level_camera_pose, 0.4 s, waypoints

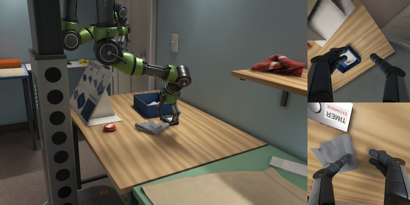R 77 473 1167, 0 100 0, 77 0 -64, 49, tips 0 -34 145, 12 32 147, -12 32 147. L -178 200 1633, 0 100 0, 33 0 94, 54, tips 0 36 146, 12 -35 147, -12 -35 146. Base. Camera 537, 1 32 95, 100 -3 0
R519618542500600500577500436049t500500500i500500500m500500500 L456550658500600500533500594054t500500500i500500500m500500500 B500500500

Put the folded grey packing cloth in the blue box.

R513620542500600500583500444039t500506499i500495499m500495499 L456550658500600500533500594055
